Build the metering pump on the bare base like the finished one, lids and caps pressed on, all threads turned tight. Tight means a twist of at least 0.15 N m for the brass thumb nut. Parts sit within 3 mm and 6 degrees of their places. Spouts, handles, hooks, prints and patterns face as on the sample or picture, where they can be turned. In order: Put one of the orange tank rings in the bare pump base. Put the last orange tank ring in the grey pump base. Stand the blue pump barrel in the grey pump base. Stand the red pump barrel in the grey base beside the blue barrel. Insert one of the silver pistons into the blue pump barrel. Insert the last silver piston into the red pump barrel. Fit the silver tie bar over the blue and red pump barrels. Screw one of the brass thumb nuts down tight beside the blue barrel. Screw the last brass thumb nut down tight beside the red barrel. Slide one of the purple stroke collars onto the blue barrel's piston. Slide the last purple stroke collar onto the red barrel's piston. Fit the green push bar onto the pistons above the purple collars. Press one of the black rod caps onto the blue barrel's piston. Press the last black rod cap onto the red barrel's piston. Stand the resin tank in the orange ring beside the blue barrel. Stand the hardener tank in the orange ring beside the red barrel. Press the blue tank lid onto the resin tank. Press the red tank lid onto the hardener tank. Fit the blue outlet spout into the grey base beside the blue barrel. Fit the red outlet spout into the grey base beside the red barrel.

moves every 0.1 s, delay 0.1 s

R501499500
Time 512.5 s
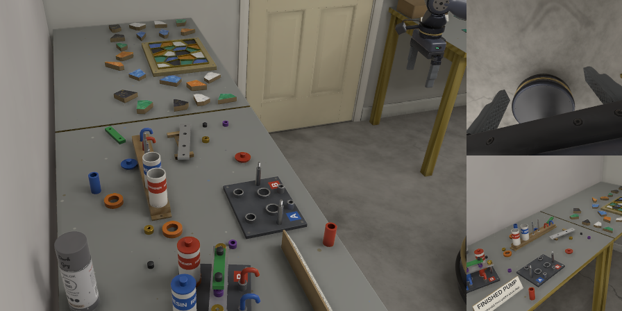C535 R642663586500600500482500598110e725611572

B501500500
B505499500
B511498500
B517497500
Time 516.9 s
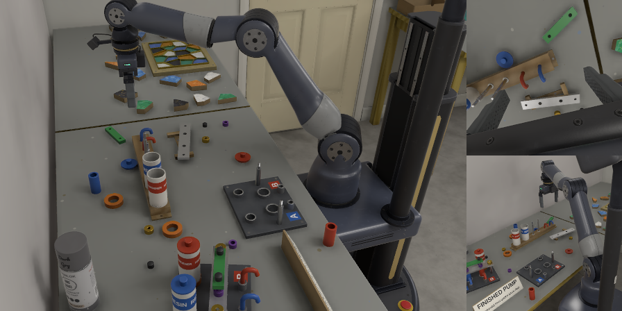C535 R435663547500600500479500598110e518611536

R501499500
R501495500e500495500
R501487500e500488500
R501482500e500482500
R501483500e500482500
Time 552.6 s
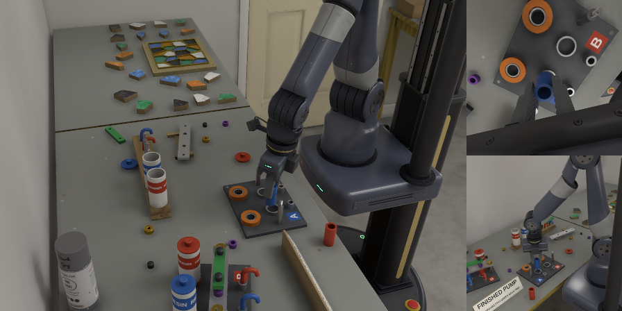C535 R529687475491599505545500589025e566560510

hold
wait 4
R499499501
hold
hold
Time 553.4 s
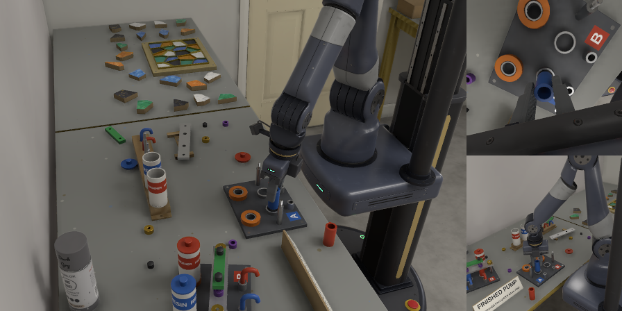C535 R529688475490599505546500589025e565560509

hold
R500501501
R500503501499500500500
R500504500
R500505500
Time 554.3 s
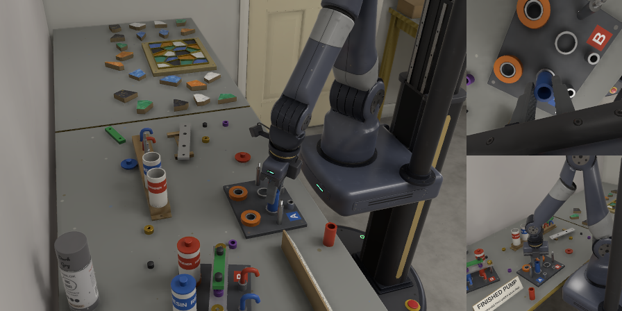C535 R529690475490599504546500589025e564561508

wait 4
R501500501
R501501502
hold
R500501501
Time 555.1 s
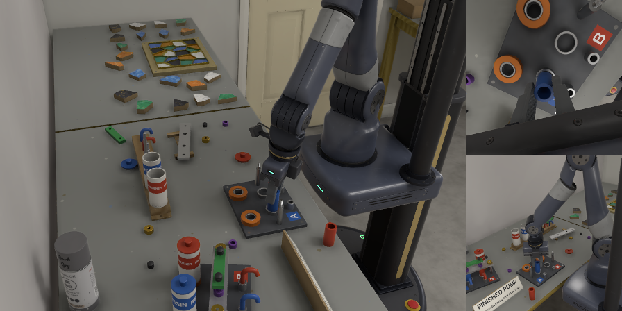C535 R530690475490599504546500589025e564561508

R499502500
R500503500
R500504500
R500505500
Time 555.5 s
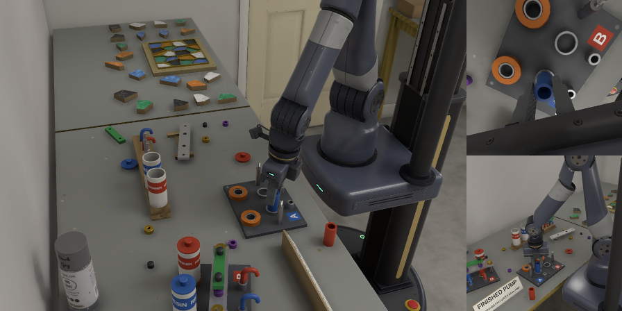C535 R529691475491599505546500589025e563561507

hold
R500501501
hold
hold
R500500500500500500510
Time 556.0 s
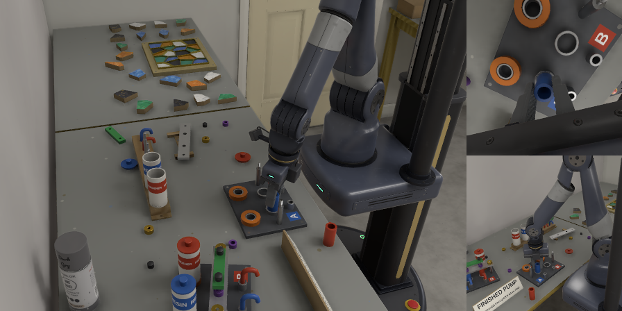C535 R529692475491599505546500589025e563562506

hold
hold
hold
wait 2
R500493501
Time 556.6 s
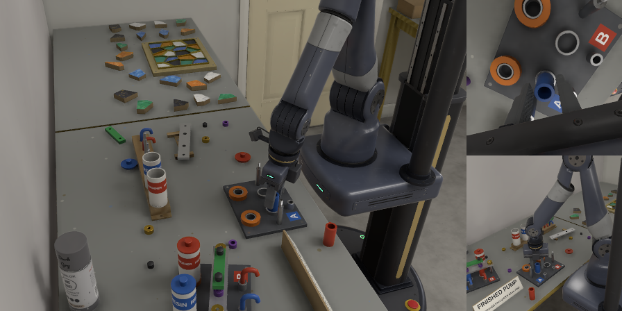C535 R529692475491599505546500589035e563562506

R500486501
R500477501
R501471500
R510474494499500499500
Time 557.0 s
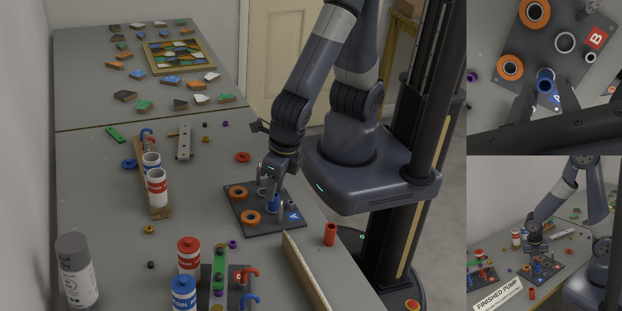C535 R530682475491599504546500589035e569559513

R519481486499500498500
R527491479499500498500
R533500474499500497504
R535507473499500497500
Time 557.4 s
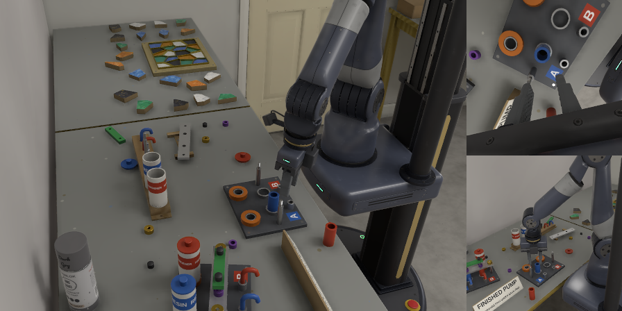C535 R541679467493600503546500589039e573558514

R536512473498500496500
R534513474497500496500
R531512476498500497500
R525509481499500497500
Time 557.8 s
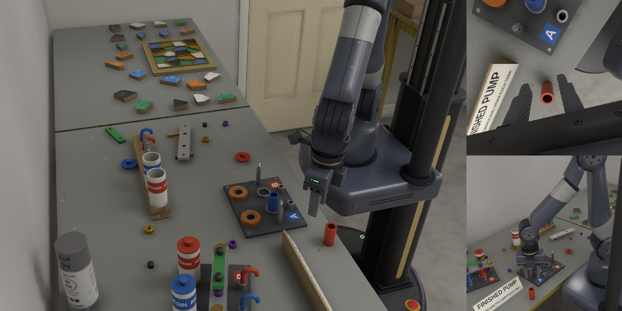C535 R556684456498600501546500589039e574560506

R516506488
R508503495
R502501499499500499500
R500500501
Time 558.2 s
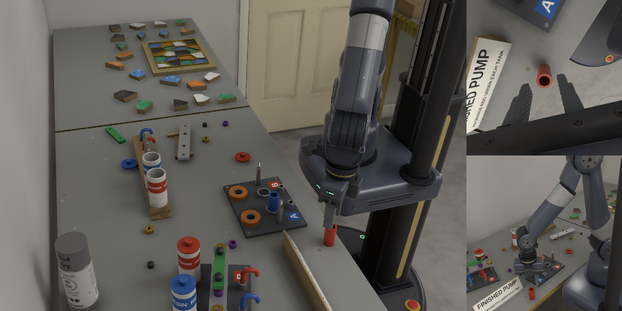C535 R560685452500600501546500589039e575561503

hold
hold
hold
R500505500
R501511500
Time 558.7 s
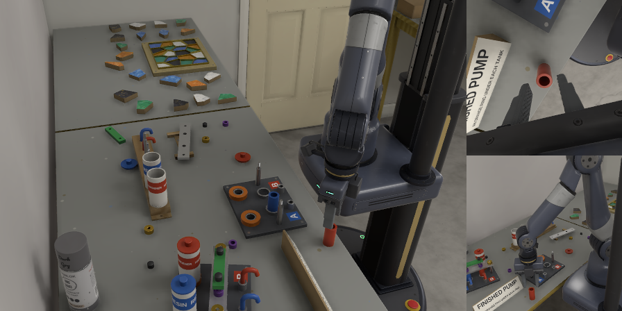C535 R560687452500600500546500589039e574561502

R501516500
R500517500
R500516501
R500512501
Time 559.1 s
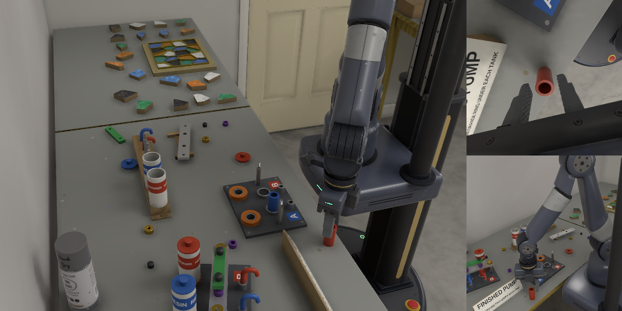C535 R561694452500600500546500589039e573564495

R500506501
R500502501
hold
R500499501500500500480
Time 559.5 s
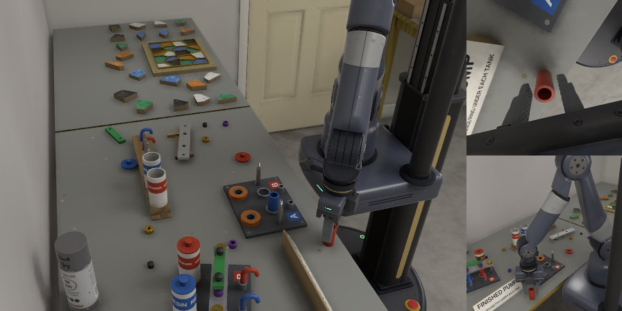C535 R561695452500600500546500589039e572564494

hold
hold
hold
hold
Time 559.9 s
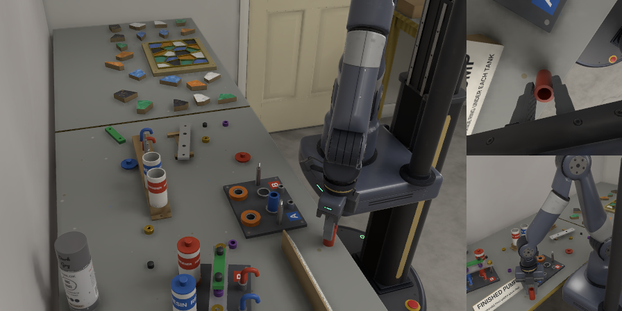C535 R561695452500600500546500589024e572564494

R500500501499500500494
hold
R500500501500500500500
hold
hold
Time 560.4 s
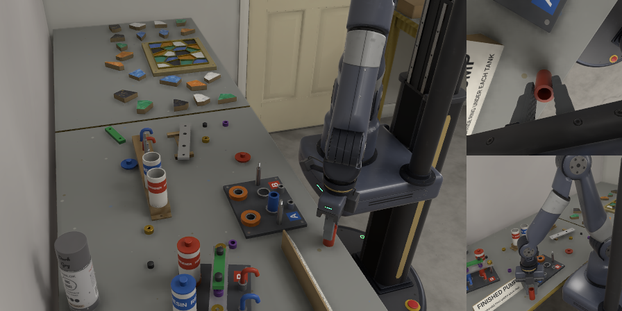C535 R561695452500600500546500589024e572564494

R499492502
R496483505
R487478514
R479477525
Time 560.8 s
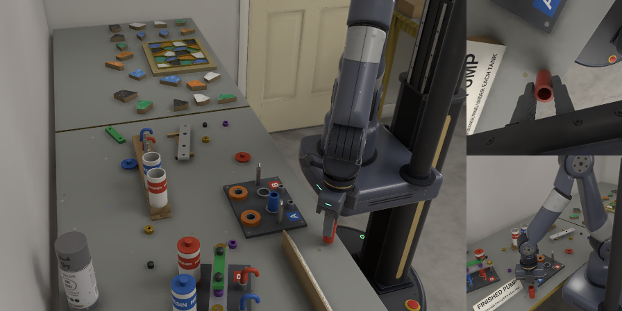C535 R559691453500600500545500589024e573562501

R473477531
R471478533
R469479534
R469481535
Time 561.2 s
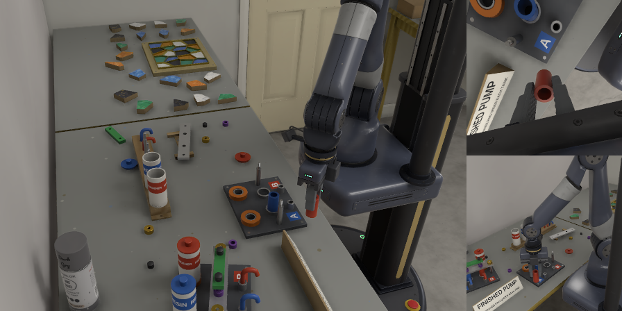C535 R547681466501600499546500589024e574558516

R469486536
R468492537
R468504536
R471516532
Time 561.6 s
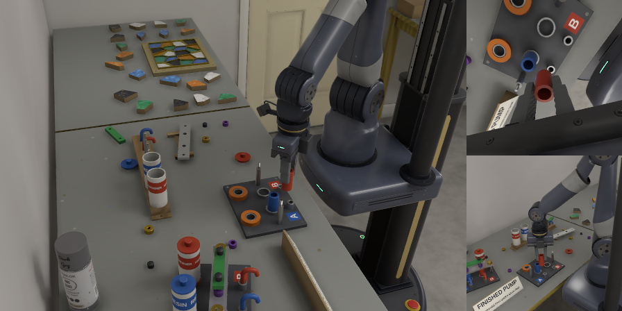C535 R534676481501600499546500589024e575557522

R478525525
R486528516
R493522508
R497511503
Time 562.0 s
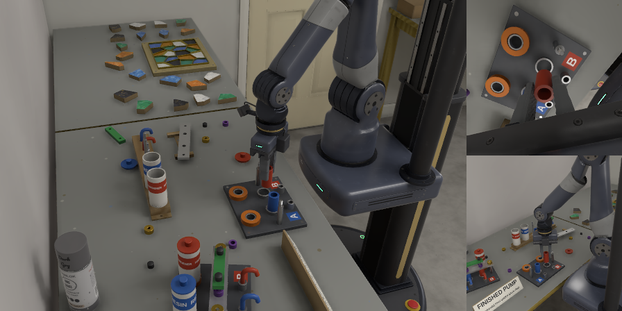C535 R525687490501600500546500589024e564559517

R500504501
hold
R500500500
hold
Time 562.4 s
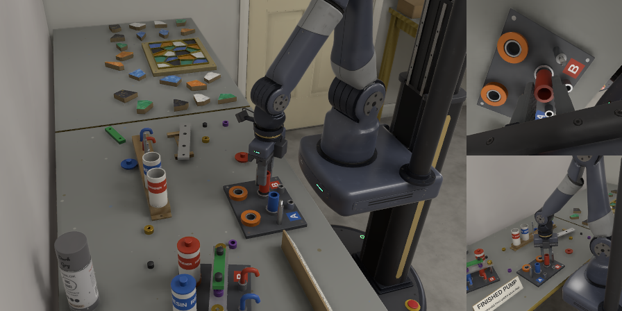C535 R525689490500600500546500589024e563559516

hold
R500501501
R500503501
R500505501
R500505500
R500505500
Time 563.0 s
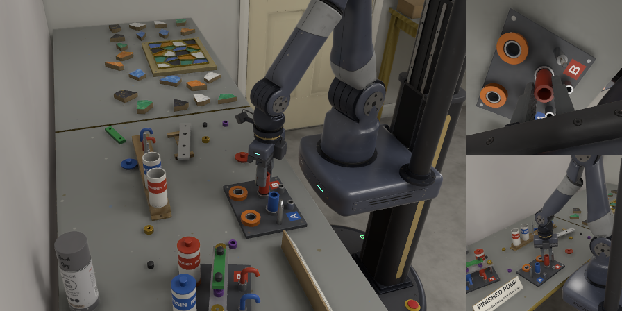C535 R525690490500600500546500589024e561560515

R500504501
R500504501
R500504501
hold
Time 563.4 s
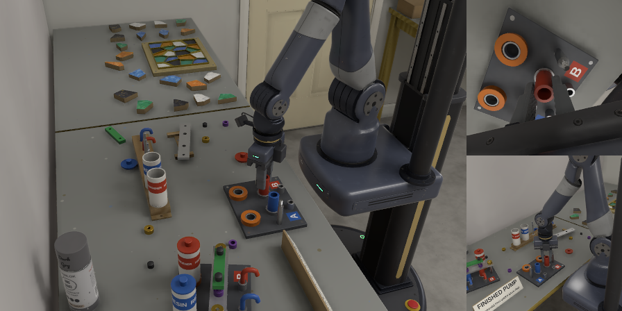C535 R525692490500600500546500589024e560561514

hold
hold
R500500500500500500510
hold
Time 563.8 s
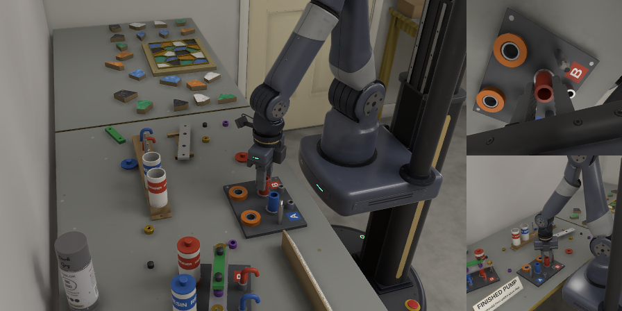C535 R525693490500600500546500589027e559561514

hold
hold
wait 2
R501494501
R500486501
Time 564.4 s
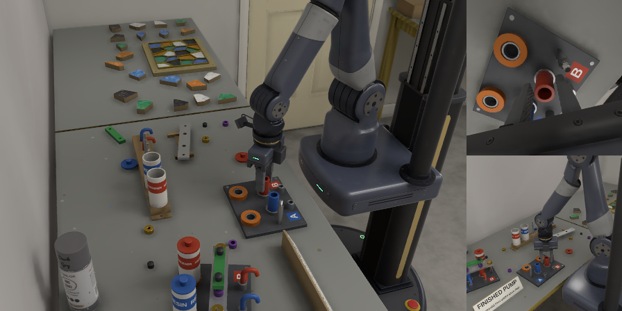C535 R525692490500600500546500589034e560560514

R500477501
R499471501
R492472502500498500500
R481478505500494500500
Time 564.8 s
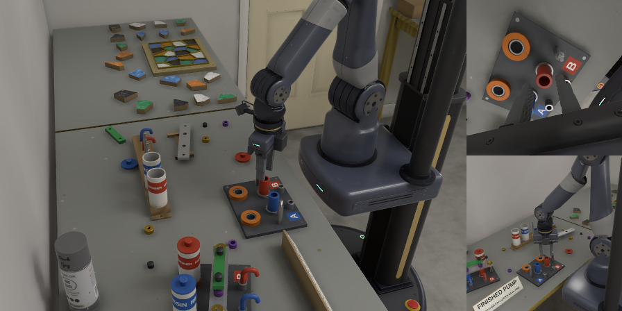C535 R524681491500600500545500590034e569558521

R466486509500490500500
R455491513500486500488
R449494514500484500500
R447494514500484500500
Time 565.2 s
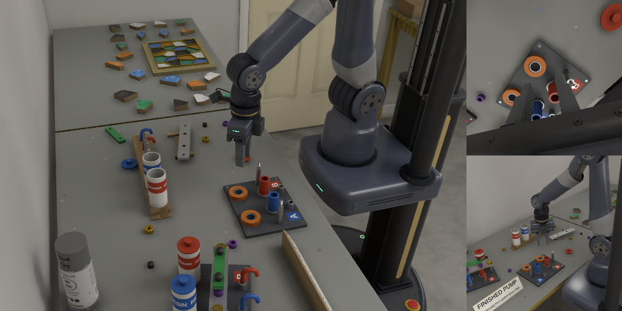C535 R503676496500600500524500597022e561559520

R447494515501484500500
R447493515501484501500
R448493514500484501500
R448494514500483501500
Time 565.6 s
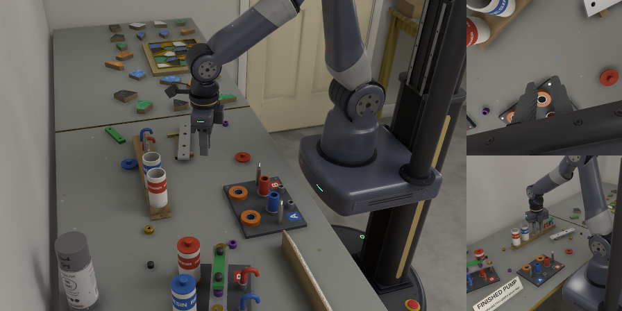C535 R482673501500600500502500600022e547564519

R454495513500484500500
R460495511500484500500
R459496511500486501500
R458497511500490501500
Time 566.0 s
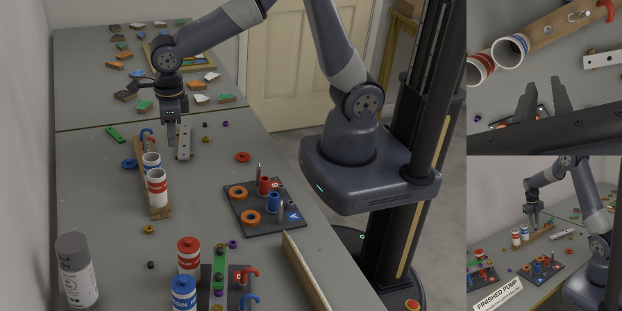C535 R460671506500600500477500597022e534571520

R465499510500492501500
R475500507500493501500
R487499505500496500500
hold
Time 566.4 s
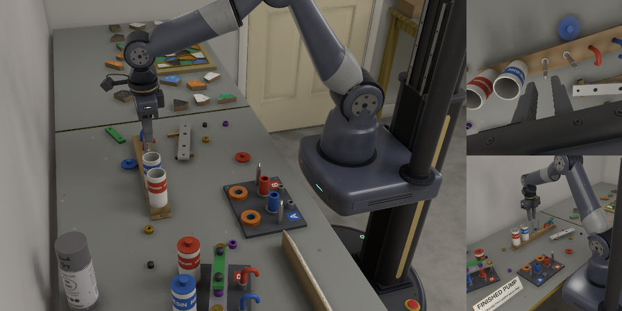C535 R451671508500600500469500595022e526577521

R501499500
hold
hold
hold
R502499500
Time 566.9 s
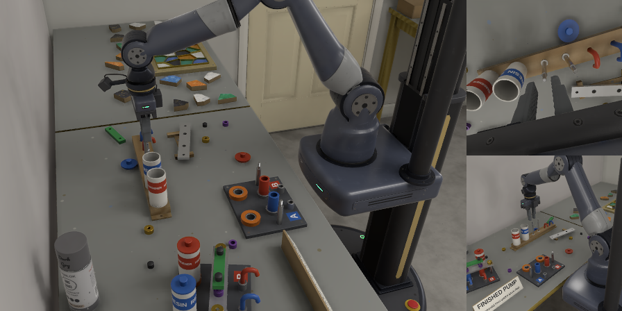C535 R451671508500600500469500595022e526577521

hold
hold
hold
R501505501
R501512501
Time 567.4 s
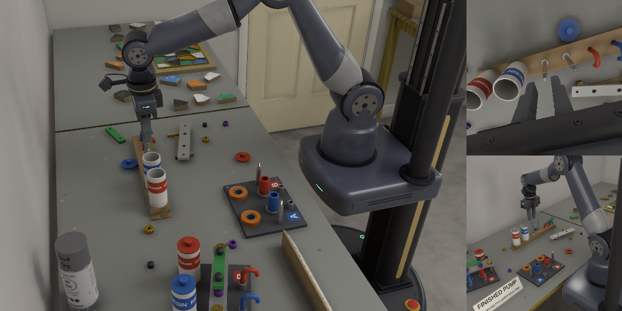C535 R451672508500600500469500595022e526577521

R501517501
R500518501
R500518501
R501518500
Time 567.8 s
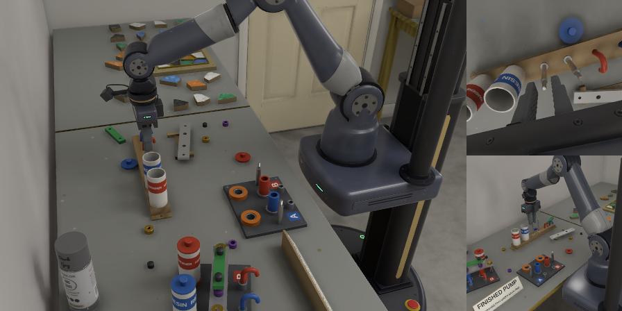C535 R451679508500600500469500595022e523579520

R501517500
R501513500
R501507501
hold
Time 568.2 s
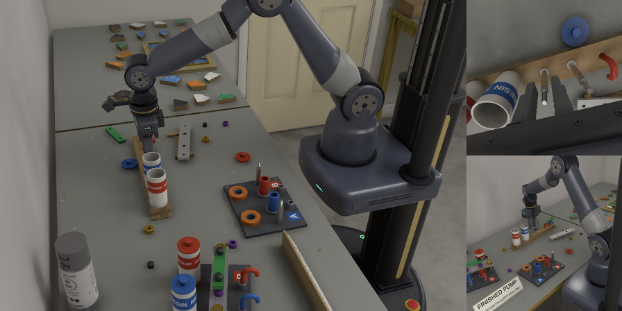C535 R451685508500600500469500595022e521581520

hold
R500499500500500500478
hold
hold
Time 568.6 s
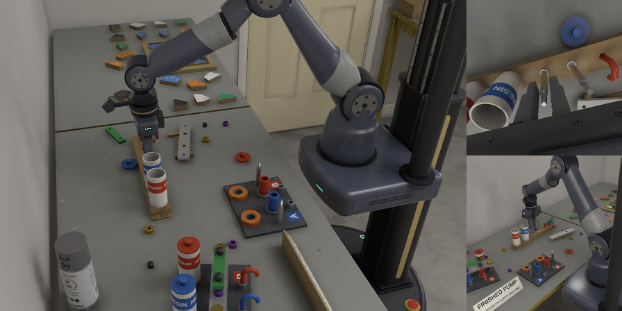C535 R451685508500600500469500595009e521581520

hold
hold
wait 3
R501496500
R501491500
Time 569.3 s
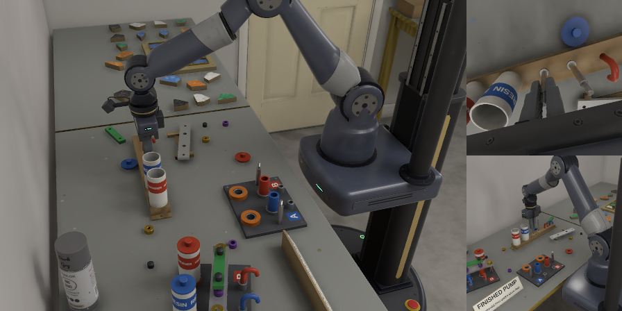C535 R451685508500600500469500595008e521581520

R501485501
R502480500
R511474496
R522470491
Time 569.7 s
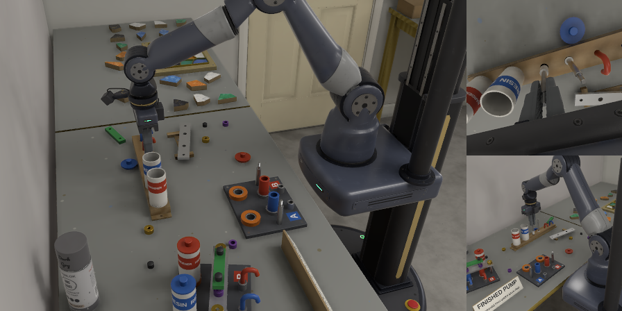C535 R453677508500600500469500595008e525577520

R534476486
R542487482
R546494480
R548496479
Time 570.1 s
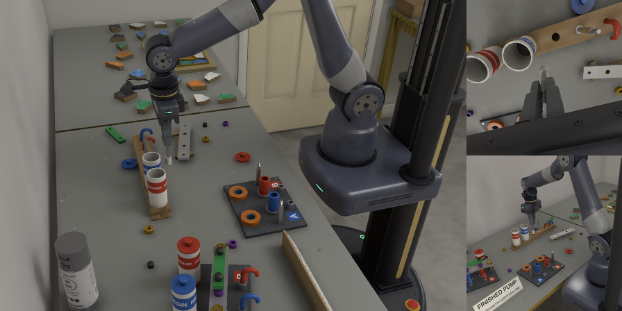C535 R470670500500600500469500595008e540568518

R547496480
R547496480
R546497480
R546497480
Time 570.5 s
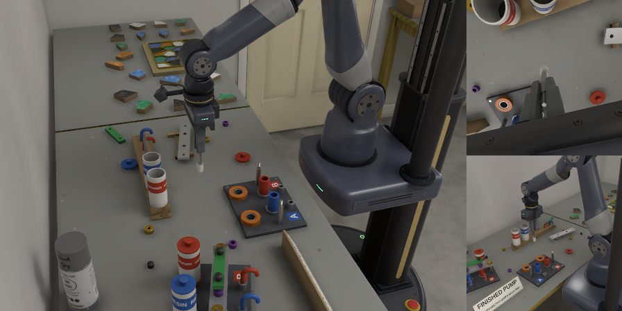C535 R490669492500600500470500595008e554562518

R547497480
R547497481
R546497480
R546497480
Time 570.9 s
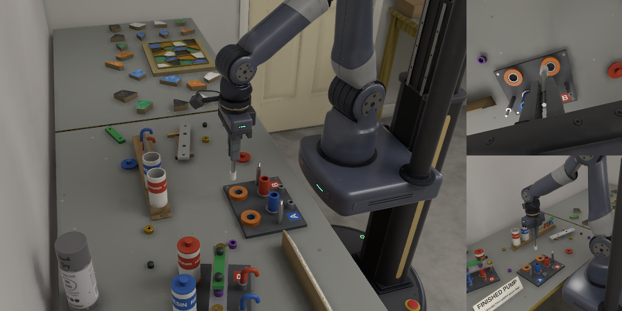C535 R513668482500600500469500595008e567558520

R545497480
R542498482
R531503487
R518508492
